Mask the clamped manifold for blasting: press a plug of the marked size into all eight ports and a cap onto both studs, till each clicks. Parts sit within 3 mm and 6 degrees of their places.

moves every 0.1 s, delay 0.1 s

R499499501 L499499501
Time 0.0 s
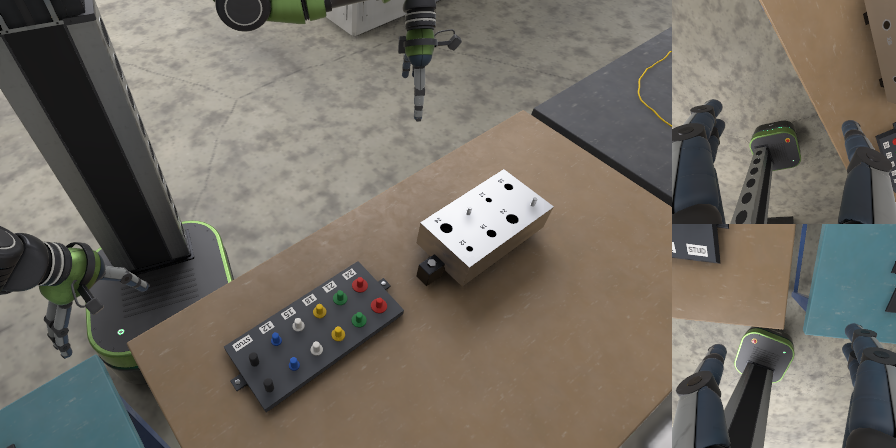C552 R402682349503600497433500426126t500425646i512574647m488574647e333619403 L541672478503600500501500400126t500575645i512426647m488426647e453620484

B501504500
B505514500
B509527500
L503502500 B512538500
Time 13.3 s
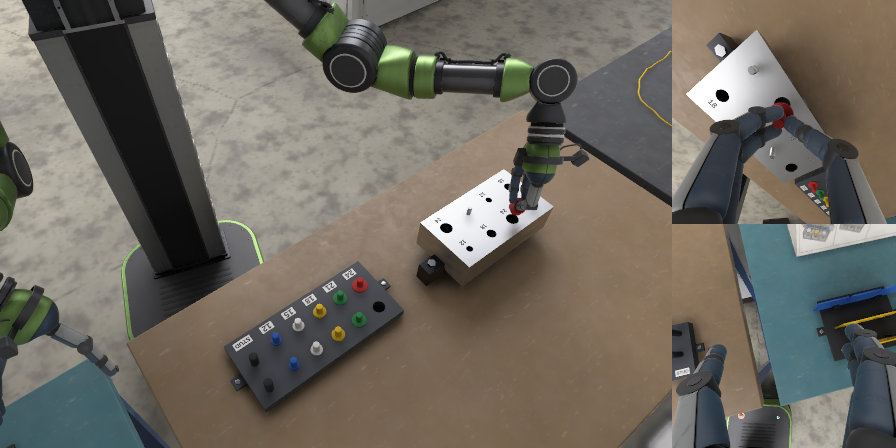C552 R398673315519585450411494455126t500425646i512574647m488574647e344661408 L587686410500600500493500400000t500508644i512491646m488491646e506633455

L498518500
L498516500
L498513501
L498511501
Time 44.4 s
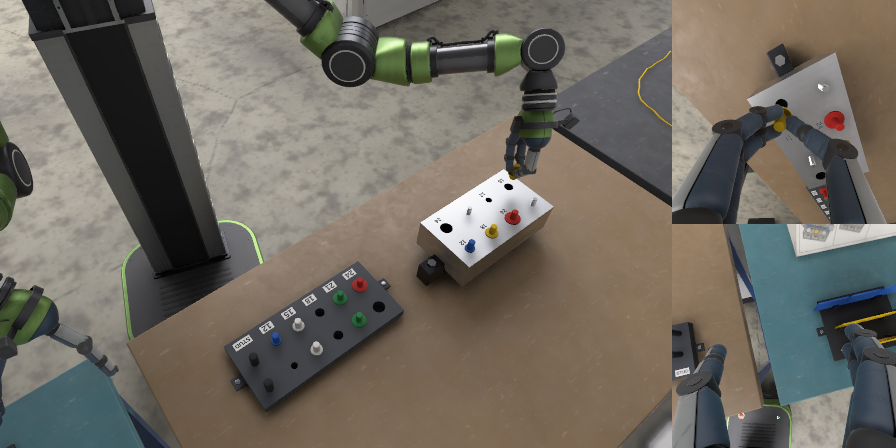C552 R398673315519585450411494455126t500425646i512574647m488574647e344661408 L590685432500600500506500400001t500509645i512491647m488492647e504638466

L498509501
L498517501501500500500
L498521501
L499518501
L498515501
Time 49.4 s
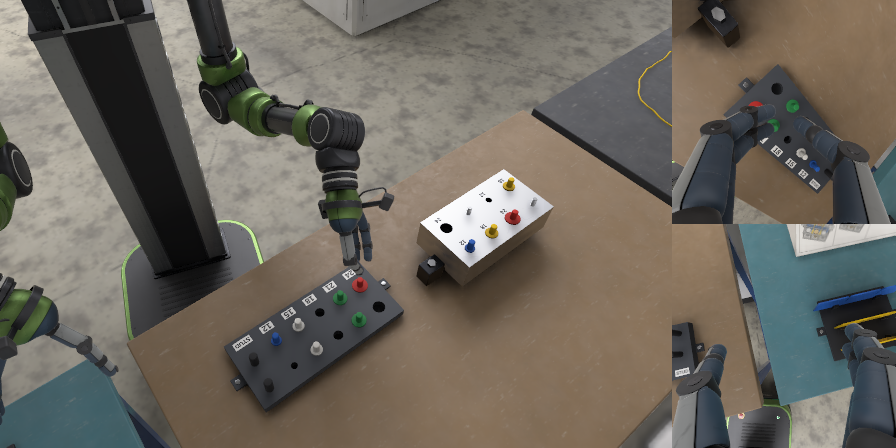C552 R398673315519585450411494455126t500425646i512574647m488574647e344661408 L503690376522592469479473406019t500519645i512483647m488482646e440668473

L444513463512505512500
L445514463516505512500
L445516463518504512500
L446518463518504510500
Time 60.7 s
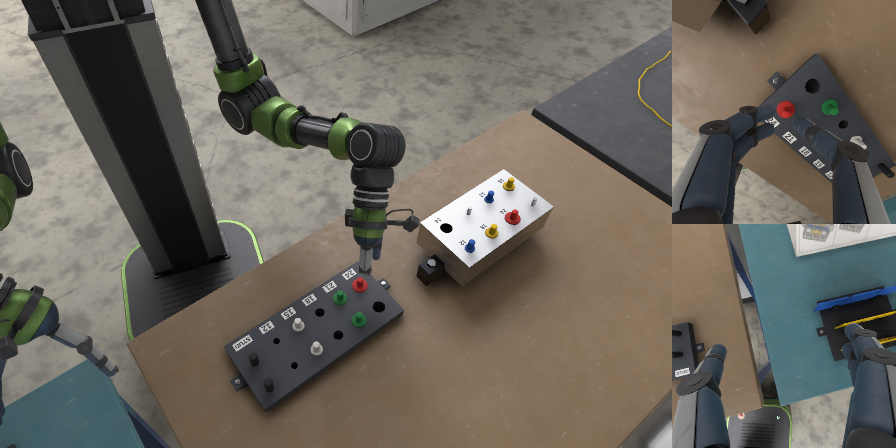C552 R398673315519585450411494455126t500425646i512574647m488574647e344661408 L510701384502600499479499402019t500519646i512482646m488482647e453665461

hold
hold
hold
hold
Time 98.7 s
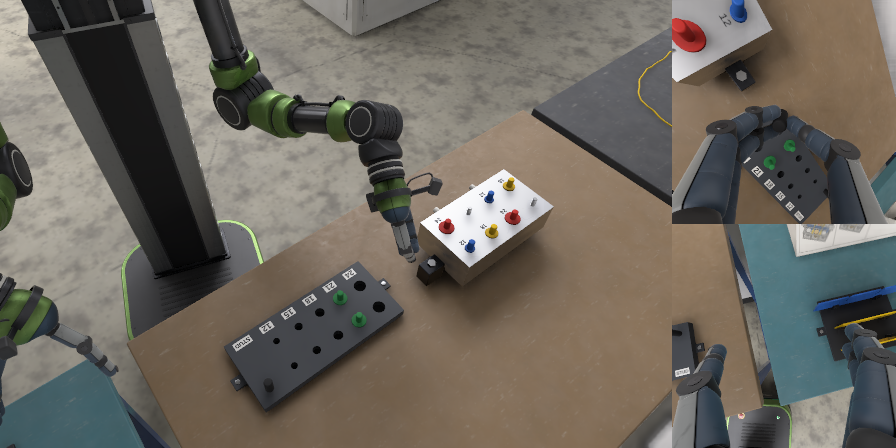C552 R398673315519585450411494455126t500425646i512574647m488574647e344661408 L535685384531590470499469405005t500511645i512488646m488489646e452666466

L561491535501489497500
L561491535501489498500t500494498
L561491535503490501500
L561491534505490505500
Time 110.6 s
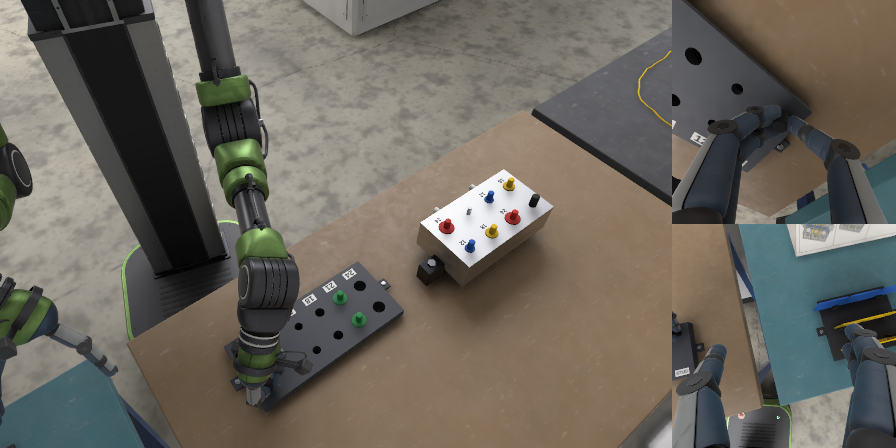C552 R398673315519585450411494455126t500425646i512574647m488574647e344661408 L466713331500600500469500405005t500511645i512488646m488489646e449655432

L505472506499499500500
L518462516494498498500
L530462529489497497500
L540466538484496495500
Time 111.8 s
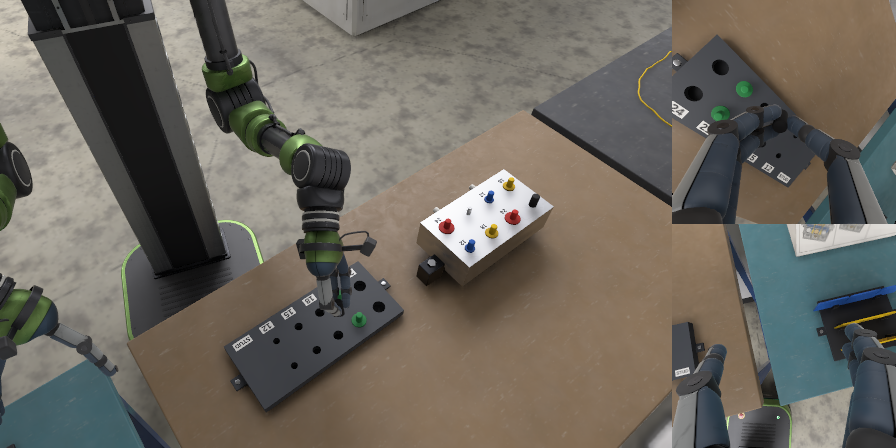C552 R398673315519585450411494455126t500425646i512574647m488574647e344661408 L502689361521591463478467408005t500511645i512489646m488489646e445667466

L554485547502492497500
L554486547503492497500
L553486547503492497500
L553488547505492498500
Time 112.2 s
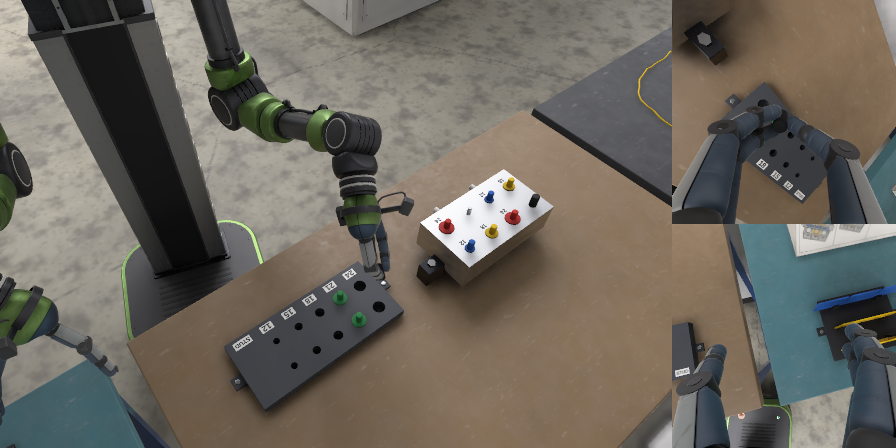C552 R398673315519585450411494455126t500425646i512574647m488574647e344661408 L520685376527590467486470406005t500511645i512489646m488489646e448667467

L554489547507492501500
L555489546510493506500
L555490546513493511500
L554492544515494515500
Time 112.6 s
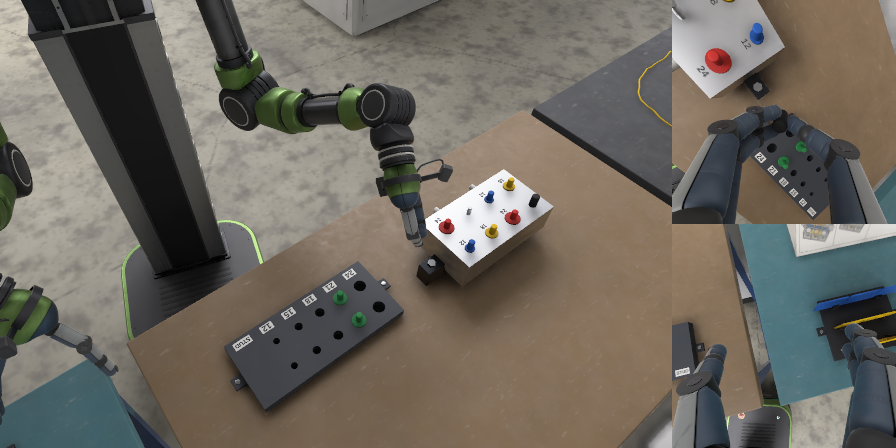C552 R398673315519585450411494455126t500425646i512574647m488574647e344661408 L538682391527593476494477403005t500511645i512489646m488489646e459665464

L552493544516494517500
L552496544514495518500
L551498543512495516500
L541505536508496512500
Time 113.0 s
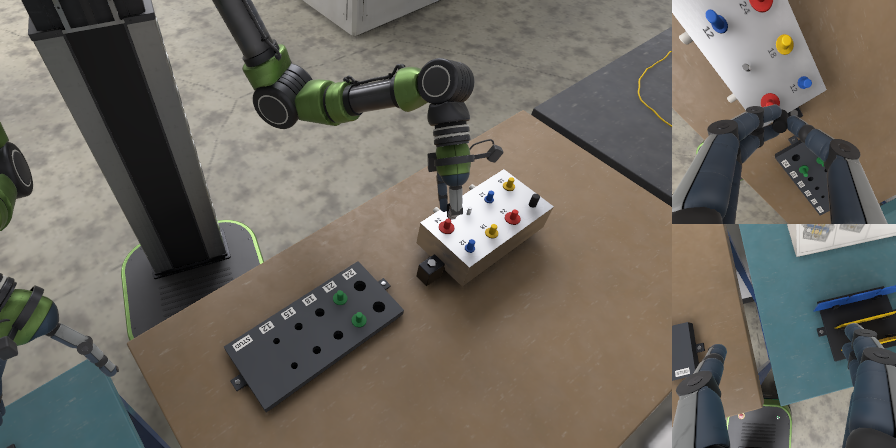C552 R398673315519585450411494455126t500425646i512574647m488574647e344661408 L555680405509599494503493400005t500511645i512489646m488489646e479656460

L529509526505497508500
L515509515
hold
hold
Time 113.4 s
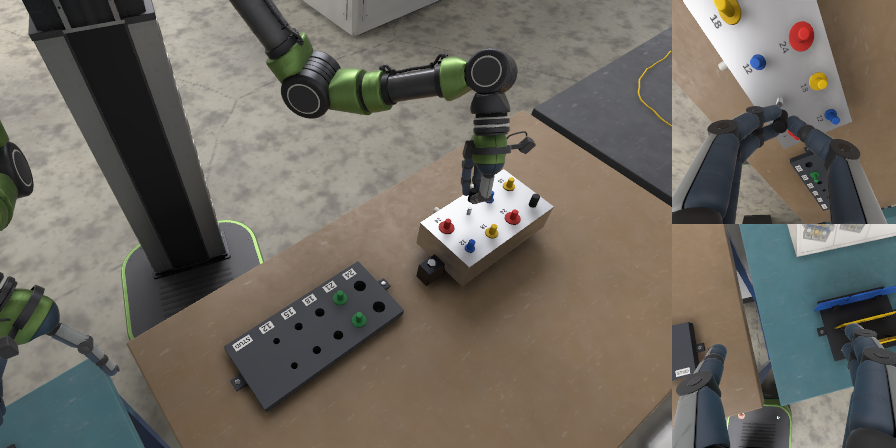C552 R398673315519585450411494455126t500425646i512574647m488574647e344661408 L565683414499600499507499400005t500511645i512489646m488489646e486652460

hold
L499499501
hold
L499504501501500499500
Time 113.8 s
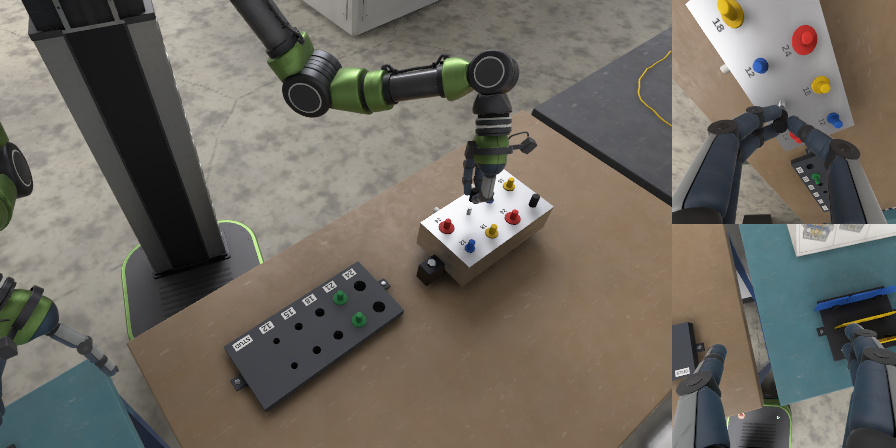C552 R398673315519585450411494455126t500425646i512574647m488574647e344661408 L565684414500600500507500400005t500511645i512489646m488489646e486652460

L499512500
L499518500502500500500
L498519500
L499517500
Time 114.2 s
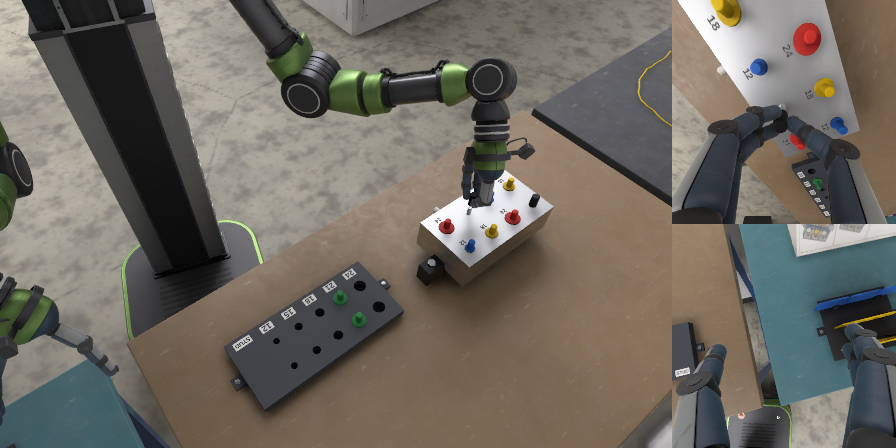C552 R398673315519585450411494455126t500425646i512574647m488574647e344661408 L565688414500600501507501400005t500511645i512489646m488489646e485653460

L499515501
L498512501
L499507501
hold
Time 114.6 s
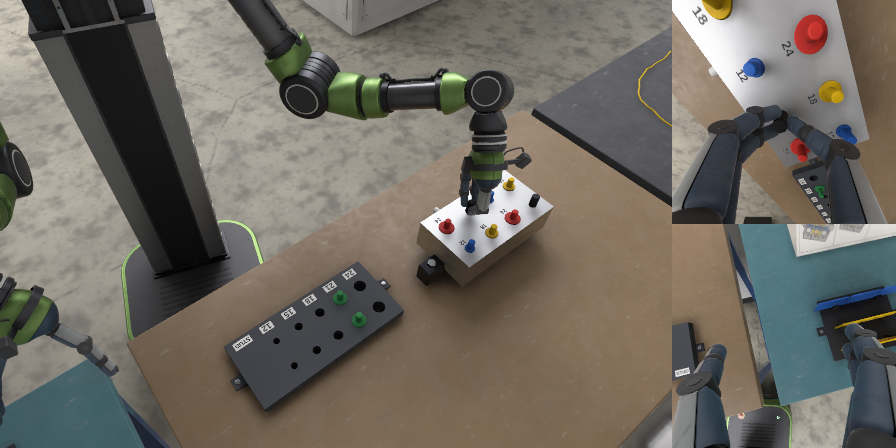C552 R398673315519585450411494455126t500425646i512574647m488574647e344661408 L565693414500600502507502400005t500511645i512489646m488489646e485653460

hold
hold
hold
L499500501t500488494i500510496m500510496
L499501501t500480490i500516493m500516493
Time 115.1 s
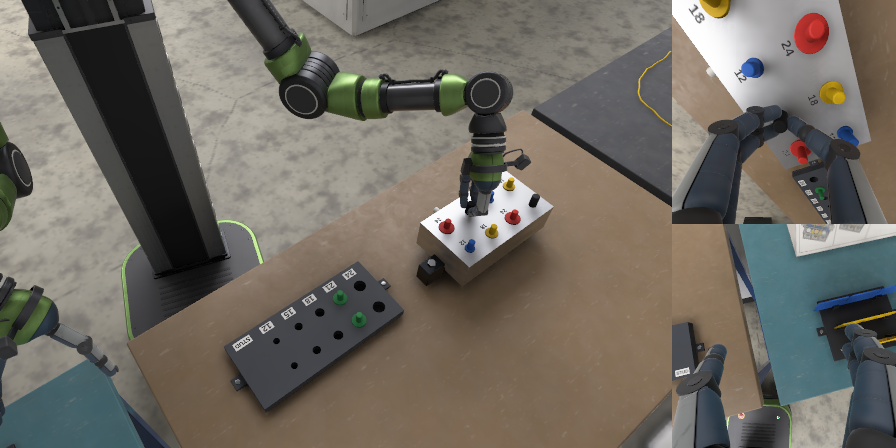C552 R398673315519585450411494455126t500425646i512574647m488574647e344661408 L565693414500600502507502400005t500511645i512489646m488489646e485653460

Lt500478488i500518492m500517492
L499501501
L499503501
L499505501t500480489
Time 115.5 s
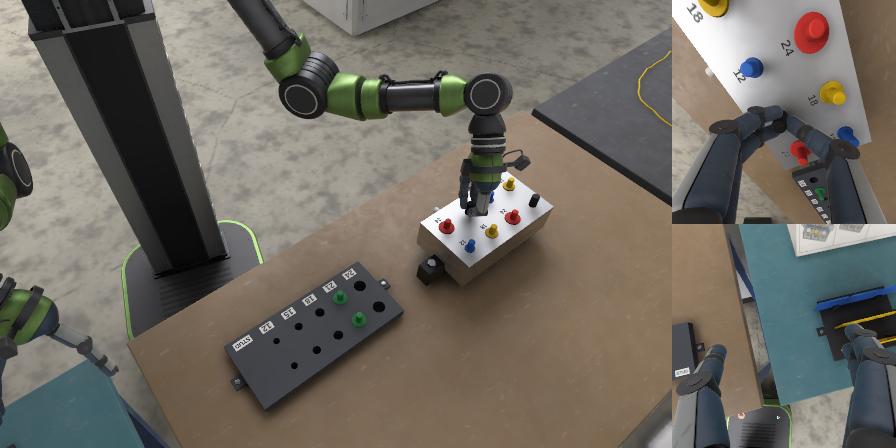C552 R398673315519585450411494455126t500425646i512574647m488574647e344661408 L565694414500600502507502400002t500509644i512490646m488490646e484653460

L499507501
L499508502
L499508502
hold
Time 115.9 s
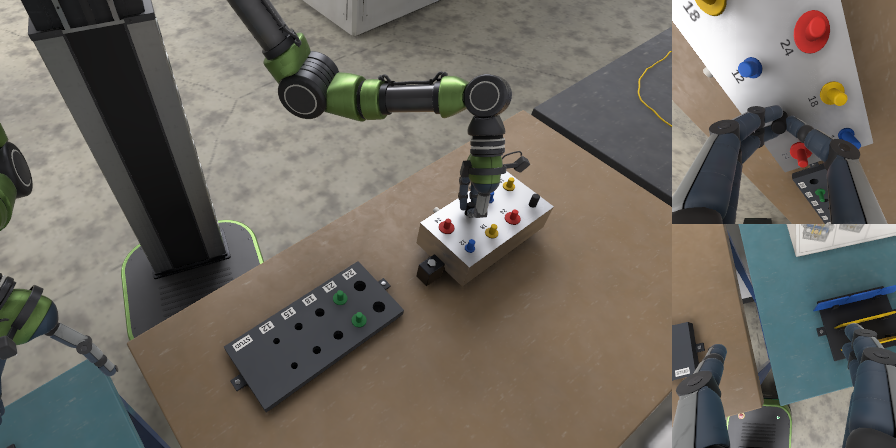C552 R397673315519585450411494455126t500425646i512574647m488574647e344661408 L565695414500600502507502400002t500509644i512490646m488490646e484653460

L500503502
L500499502
L500496502
L500494502
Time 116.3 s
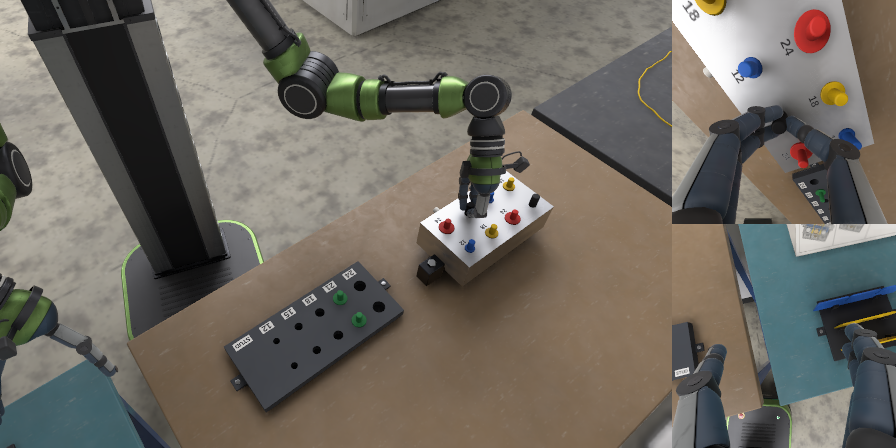C552 R398673315519585450411494455126t500425646i512574647m488574647e344661408 L565695414500600502507502400002t500509644i512490646m488490646e484653460

L499494502
hold
hold
hold
Lt500490495i500509496m500509496
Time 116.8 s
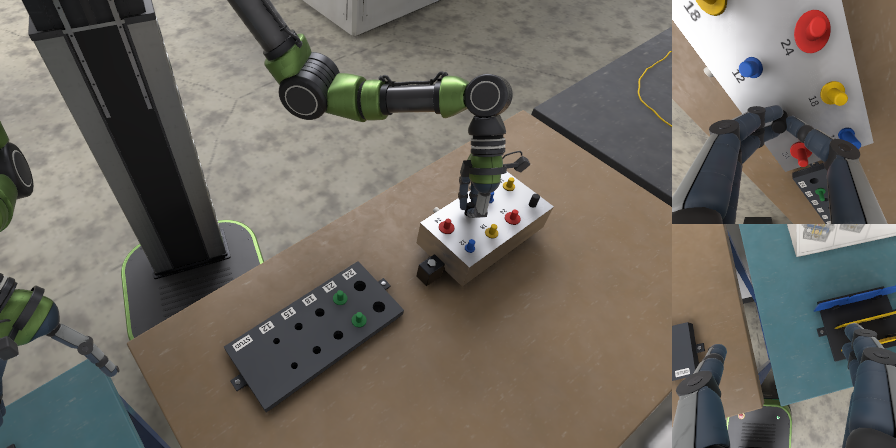C552 R398673315519585450411494455126t500425646i512574647m488574647e344661408 L565694414499600502507502400002t500509644i512490646m488490646e484654460

Lt500499500i500501500m500500501
Lt500501500i500498500m500498500
Lt500502500i500497500m500497500
Lt500502499i500496499m500496499
Lt500502499
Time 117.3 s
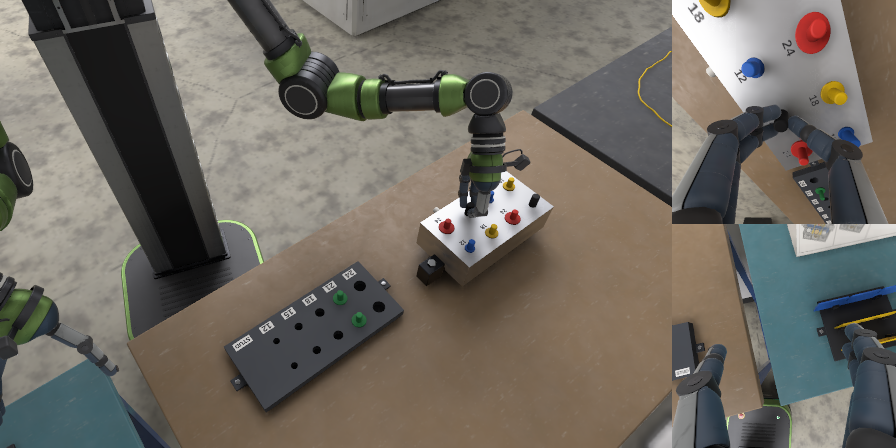C552 R398673315519585450411494455126t500425646i512574647m488574647e344661408 L565693414500600502507502400009t500513645i512487646m488487646e484653460

hold
L499499500
L498491500499500499500t500509500i500491500m500492500
L497477501499500497500t500514501i500487501m500488501
L493465503496500493500m500488501
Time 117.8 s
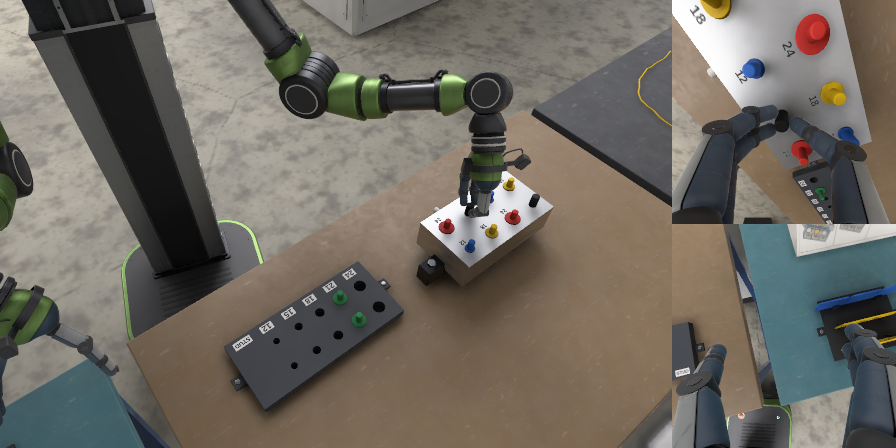C552 R398673315519585450411494455126t500425646i512574647m488574647e344661408 L565692414500600501507501400019t500518644i512482646m488482646e484653460

L488457506494500487500
L481457509491500482500
L476458512490500479500
L473464513490500480500
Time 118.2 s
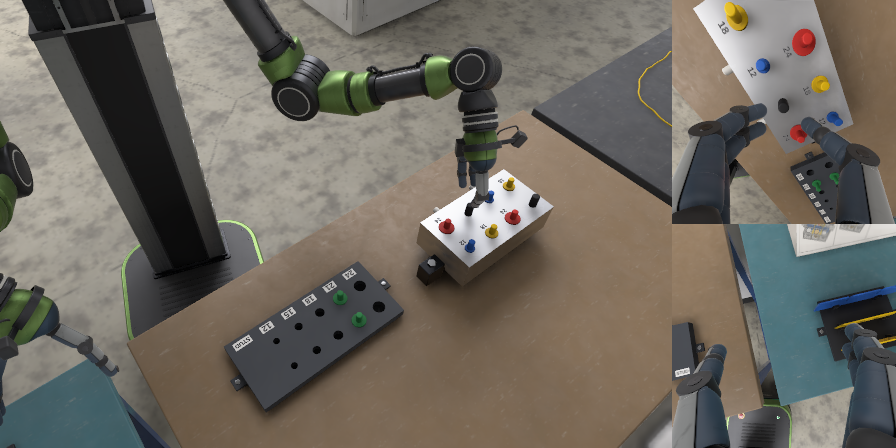C552 R398673315519585450411494455126t500425646i512574647m488574647e344661408 L562679415515599494506493400038t500528645i512473647m488473647e475659464

L473470513492500484500
L478480511495500489500
L486488507497500494500
hold
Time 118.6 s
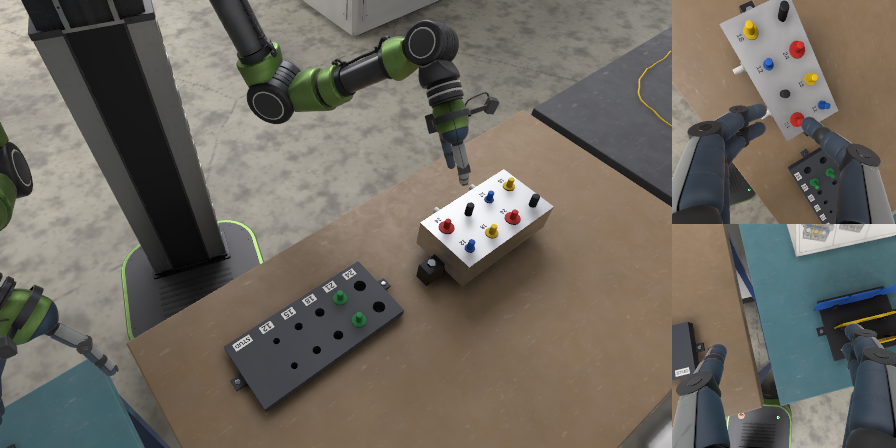C552 R398673315519585450411494455126t500425646i512574647m488574647e344661408 L555670419532594486504484401039t500528645i512473647m488472647e464664469

hold
hold
hold
hold
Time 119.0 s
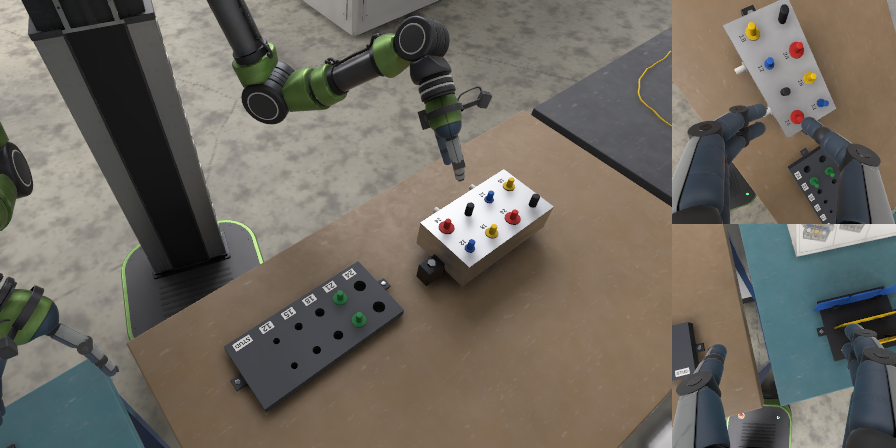C552 R398673315519585450411494455126t500425646i512574647m488574647e344661408 L554669419533593485504483402039t500528645i512473647m488472647e464664469

hold
hold
hold
hold
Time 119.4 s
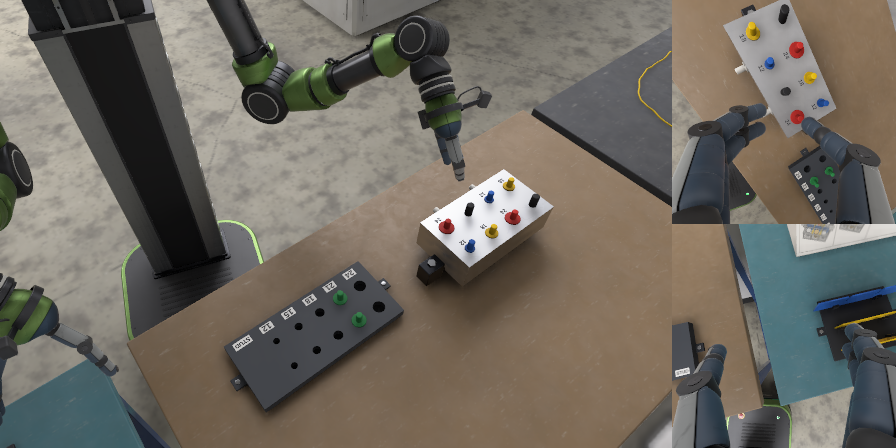C552 R398673315519585450411494455126t500425646i512574647m488574647e344661408 L554669420533593485504483402039t500528645i512473647m488472647e464664469

hold
hold
hold
hold
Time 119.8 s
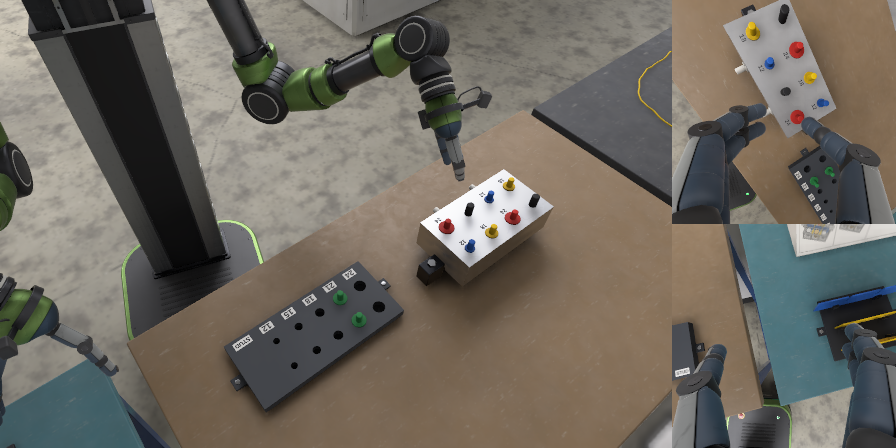C552 R398673315519585450411494455126t500425646i512574647m488574647e344661408 L554669419533593485504483402039t500528645i512473647m488472647e464664469

done
